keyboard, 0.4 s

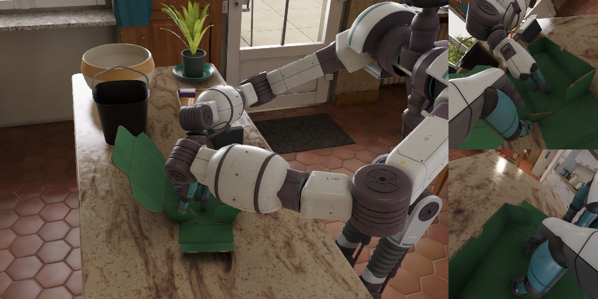R -35 915 1123, 0 100 -1, 5 -1 -100, 38, tips 24 17 153, 21 98 155, 9 55 93. L -92 850 1017, -14 99 -3, 10 -1 -99, 14, tips 22 -34 153, 23 -84 155, 8 -54 93. Base. Camera 938, 2 55 84, 100 -3 0

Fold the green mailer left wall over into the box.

R> x15 index -1 1 0 L> f13 x8 thumb 0 -6 0 index 1 5 0
